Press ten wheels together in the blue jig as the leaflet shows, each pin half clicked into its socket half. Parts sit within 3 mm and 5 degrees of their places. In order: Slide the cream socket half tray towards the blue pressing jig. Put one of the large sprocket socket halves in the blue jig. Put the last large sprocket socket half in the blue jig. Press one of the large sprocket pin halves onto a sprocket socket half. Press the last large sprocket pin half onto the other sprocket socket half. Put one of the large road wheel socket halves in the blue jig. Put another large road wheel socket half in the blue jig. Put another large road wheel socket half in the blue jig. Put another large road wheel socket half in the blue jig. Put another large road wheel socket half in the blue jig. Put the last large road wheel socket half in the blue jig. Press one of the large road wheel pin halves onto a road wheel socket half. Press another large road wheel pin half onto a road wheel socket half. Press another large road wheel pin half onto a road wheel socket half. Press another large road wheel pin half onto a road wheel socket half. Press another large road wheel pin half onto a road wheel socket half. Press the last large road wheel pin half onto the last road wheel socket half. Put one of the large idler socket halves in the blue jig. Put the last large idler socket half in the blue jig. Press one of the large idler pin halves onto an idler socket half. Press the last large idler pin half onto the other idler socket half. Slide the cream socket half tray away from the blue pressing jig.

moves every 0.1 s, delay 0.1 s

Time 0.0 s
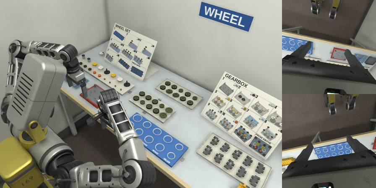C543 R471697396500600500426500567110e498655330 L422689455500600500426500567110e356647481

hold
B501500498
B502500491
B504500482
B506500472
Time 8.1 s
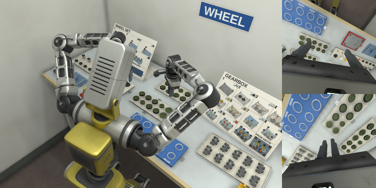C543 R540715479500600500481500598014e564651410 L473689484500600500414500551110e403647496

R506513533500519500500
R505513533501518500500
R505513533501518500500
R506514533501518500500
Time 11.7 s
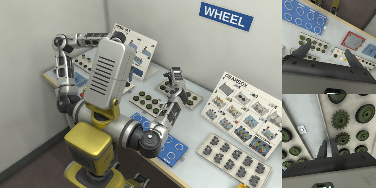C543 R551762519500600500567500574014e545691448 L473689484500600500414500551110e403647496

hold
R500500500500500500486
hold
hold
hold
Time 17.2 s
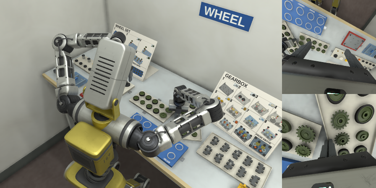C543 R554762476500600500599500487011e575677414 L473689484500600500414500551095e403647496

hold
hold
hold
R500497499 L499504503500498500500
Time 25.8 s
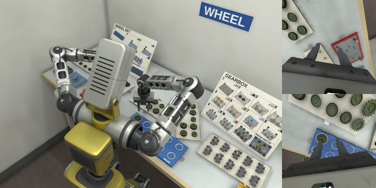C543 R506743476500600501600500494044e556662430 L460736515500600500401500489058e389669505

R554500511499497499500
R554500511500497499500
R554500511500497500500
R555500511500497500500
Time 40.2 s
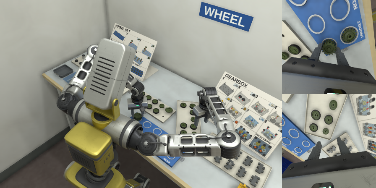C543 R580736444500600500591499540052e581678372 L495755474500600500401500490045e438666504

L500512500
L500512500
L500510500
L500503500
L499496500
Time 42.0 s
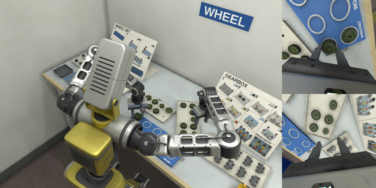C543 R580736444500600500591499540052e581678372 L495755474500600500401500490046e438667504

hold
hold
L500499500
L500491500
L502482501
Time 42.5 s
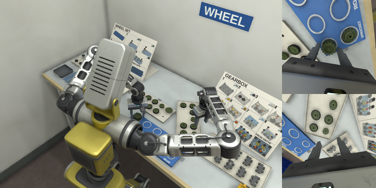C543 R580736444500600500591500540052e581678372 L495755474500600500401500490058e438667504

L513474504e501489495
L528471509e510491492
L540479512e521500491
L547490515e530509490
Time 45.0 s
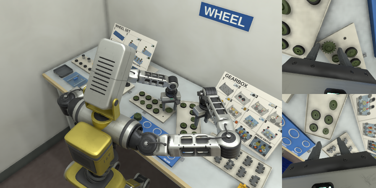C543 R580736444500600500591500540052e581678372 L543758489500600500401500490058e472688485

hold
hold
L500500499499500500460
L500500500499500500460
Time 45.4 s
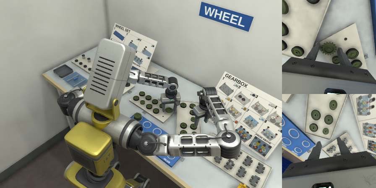C543 R580736444500600500591500540052e581678372 L543759489500600500401500490058e472689485

L500500500500500500460
L500500500500500500490
L500496500500500500490
L500488500500500500490
L496476498e496481503
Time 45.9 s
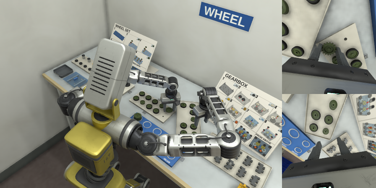C543 R580736444500600500591500540052e581678372 L543758489500600500401500490045e472689485

L491465495500501500500e488471507
L480465491500503500500
L466476484500503500500
L456488480500503501500
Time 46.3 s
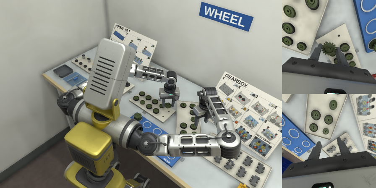C543 R580736444500600500591500540052e581678372 L539746486501600500400501492045e467678489

L453495478499503501500e466476519
L452499478499503501500
L452501477499503501500
L452501477500503500500
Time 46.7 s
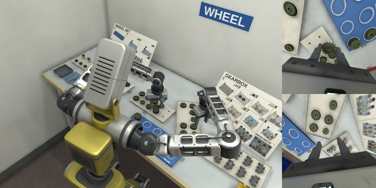C543 R580736444500600500591500540052e581678372 L519742477500600500400500496045e453667497

L452500478500503500500e472485507
L454501479500503501500e474486505
L456502479499503501500e477489504
L460503481499503501500
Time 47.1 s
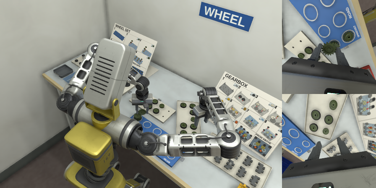C543 R580736444500600500591500540052e581678372 L499743468501600501400501501045e440661501

L465505484
L474509487500502501500
L484514492
L493515496
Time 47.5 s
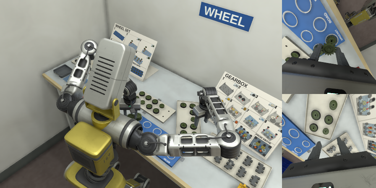C543 R580736444500600500591500540052e581678372 L484745461500600500400500504045e434658502

L498512499
L500507500
hold
hold
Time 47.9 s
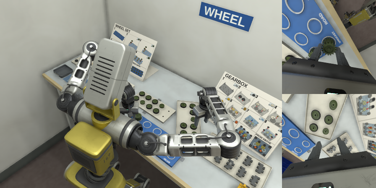C543 R580736444500600500591500540052e581678372 L482750460500600500400500505045e435660502

hold
L501503500
L501506500500500499500
L501507500
L500506500
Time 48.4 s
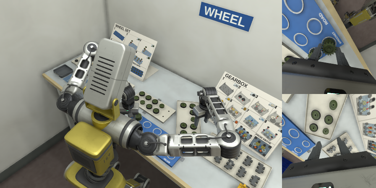C543 R580736444500600500591500540052e581678372 L483751460500600500400500505045e436661502

L500507500
L500508500
L500509500
L500509500
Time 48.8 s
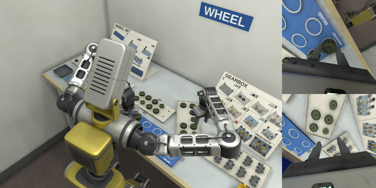C543 R580736444500600500591500540052e581678372 L483754460500600500400500505045e437663503

L500510500e505502499
L500512500
L500512500
L500510500
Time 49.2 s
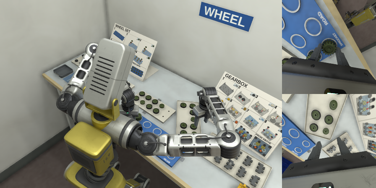C543 R580736444500600501591499540052e581678372 L483755460501600501400501505045e438663502

L500503500
L500496500
L500494500
L500495500
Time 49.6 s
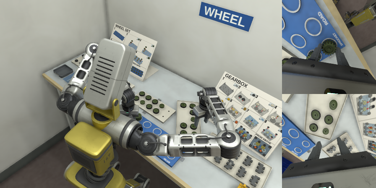C543 R580736444500600500591500540052e581678372 L483755460500600500400500505045e438663502

hold
L500499500
hold
hold
L500504500
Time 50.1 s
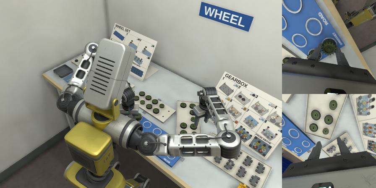C543 R580736444500600500591499540052e581678372 L483754460501600500400501505045e437662502

L500507500
L500505500
hold
hold
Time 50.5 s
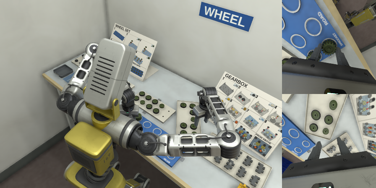C543 R580736444500600500591500540052e581678372 L483755460500600500400500505045e438663503

L500501500500500500511
hold
hold
hold
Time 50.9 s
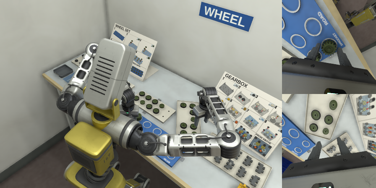C543 R580736444500600500591500540052e581678372 L483755460501600500400501505056e438663503

R500500501500499500500 L500495500
R500500502500498500500 L500487500
R500501504500496500500 L500475501
R500501507500493500500 L500462502
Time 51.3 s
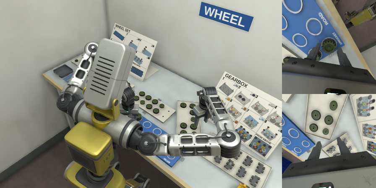C543 R580736445500600500591500542052e581678372 L483752460501600500400501505056e437662502

R500501509500491500500 L501460513
R500502511500489500500 L501468530
R500503513500487500500 L502480543e470501506
R500502516500484500500 L503490549e476506507
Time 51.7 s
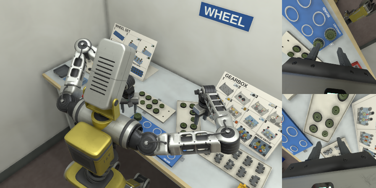C543 R580737449500600500583500555052e581677376 L483737469501600500400501505056e426657503

R500502518500482500500 L503497552e481511508
R500503519500482500500 L503501553e485513508
R501504519500481500500 L503502552e489512506
R501503519500481500500 L503501551e492511505
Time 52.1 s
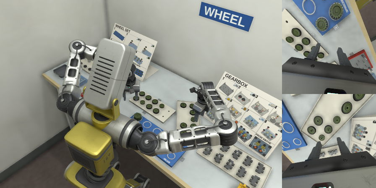C543 R580738457500600500566500575052e581676384 L484735491501600500400501505056e417661506

R500503519500481500500 L502501544e496509504
R500503519500481500500 L501501533
R501503518501481500500 L501500519
R501503519501481500500 L501500508
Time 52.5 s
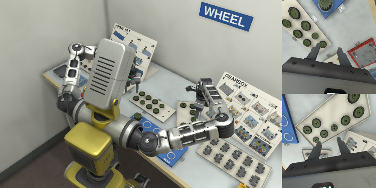C543 R580739465500600500542500591052e580675392 L485736508501600500400501505056e414665508

R500503519500481500500
R500504519500481500500
R500504518500481500500
R500504517500482500500
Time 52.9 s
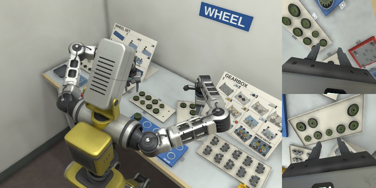C543 R580741473500600500514500599052e579676400 L485736509501600500400501505056e414666508

R500505516500483500500
R500506515501484500500
R500505514501485500500
R501506513500486499500
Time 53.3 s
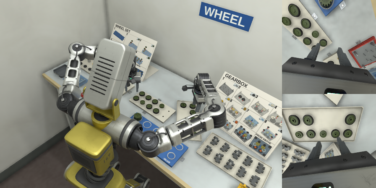C543 R580743480499600500489500599052e578678408 L485736509501600500400501505056e414666508

R501507512500487499500
R500508510500488500500e496503511
R500508508500488500500e496501509
R500508507500489500500
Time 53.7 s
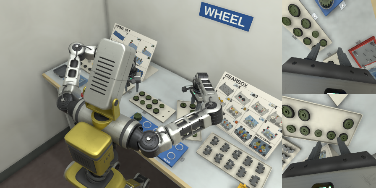C543 R580746485500600500470500595052e576680413 L485736509501600500400501505056e414666508

R500508505500491500500
R500508503501491500500
R500508501501493500500
R500507500
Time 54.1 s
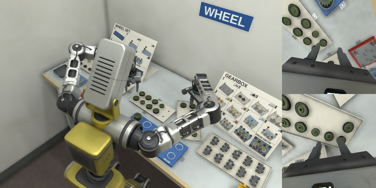C543 R580749487500600500456500590052e575682415 L485736509501600500400501505056e414666508

R500507500
R500506500
R500505500
R500503500
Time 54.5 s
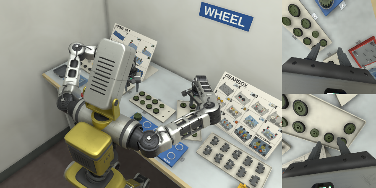C543 R580752486500600500455500589052e575683416 L485736509501600500400501505056e414666508

R500503500
hold
hold
R500500500
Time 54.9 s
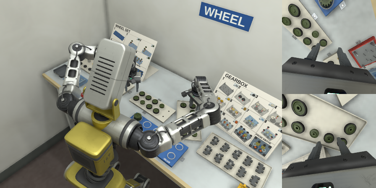C543 R580753486500600500455500589052e575684416 L485736509501600500400501505056e414666508

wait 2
R501505500
R501510500499500500500
R500514499
R500515500
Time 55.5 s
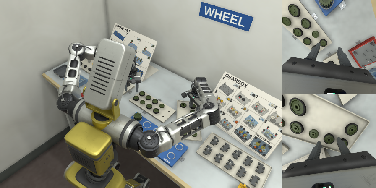C543 R580756487500600500455500589052e575685416 L485736509501600500400501505056e414666508

R500512500
R500509500
hold
hold
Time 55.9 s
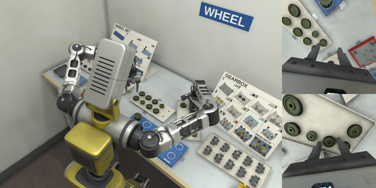C543 R580761486500600499455500589052e575687417 L485736509501600500400501505056e414666508

hold
R500500500500500500460
R500500500500500500460
R500500500500500500460
R500500500500500500490
